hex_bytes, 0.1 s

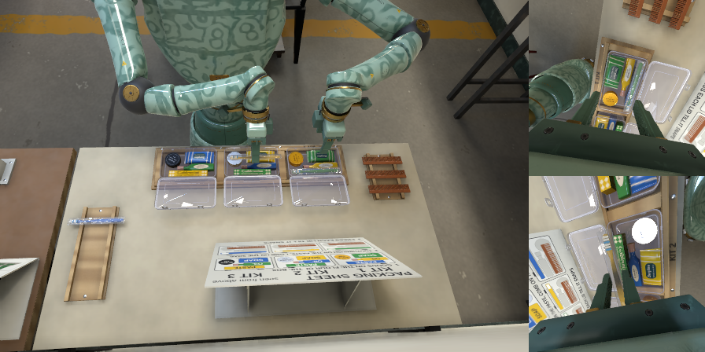R 22 787 458, 3 91 -41, -6 41 91, 19. L 209 750 496, -1 100 -1, 6 0 -100, 60. Base. Camera 883, 5 89 45, 100 -6 0

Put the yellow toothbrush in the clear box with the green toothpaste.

80F802825800800800EAF800800800800800800753800800800
